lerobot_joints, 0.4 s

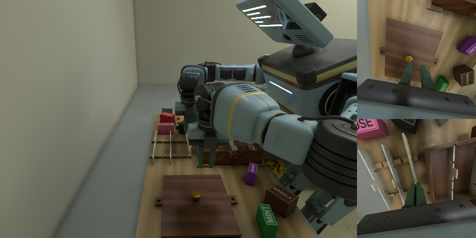R joints 110 27 -86 100 87 -92 -18, 482 -86 108, 1 1 -100, -100 -3 -1, 3. L joints 117 49 -89 114 94 -92 -25, 451 218 142, 0 -1 -100, -100 0 0, 21. Torso joints 435. Base. Camera 558 754 511, -4 -92 -39, -100 4 2
{"right_j1.pos": 109.5, "right_j2.pos": 26.5, "right_j3.pos": -85.7, "right_j4.pos": 100.4, "right_j5.pos": 86.9, "right_j6.pos": -92.4, "right_j7.pos": -18.1, "right_grip.pos": 3, "left_j1.pos": 117.0, "left_j2.pos": 49.4, "left_j3.pos": -89.1, "left_j4.pos": 114.4, "left_j5.pos": 93.6, "left_j6.pos": -91.9, "left_j7.pos": -25.0, "left_grip.pos": 19, "t1.pos": 435.3, "forward.pos": 0.0, "left.pos": 0.0, "turn_left.pos": 0.0}

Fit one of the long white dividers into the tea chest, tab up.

{"right_j1.pos": 113.0, "right_j2.pos": 27.0, "right_j3.pos": -83.2, "right_j4.pos": 109.1, "right_j5.pos": 91.4, "right_j6.pos": -95.9, "right_j7.pos": -33.0, "right_grip.pos": 0, "left_j1.pos": 117.0, "left_j2.pos": 49.4, "left_j3.pos": -89.1, "left_j4.pos": 114.4, "left_j5.pos": 93.6, "left_j6.pos": -91.9, "left_j7.pos": -25.0, "left_grip.pos": 19, "t1.pos": 435.3, "forward.pos": 0.0, "left.pos": 0.0, "turn_left.pos": 0.0}
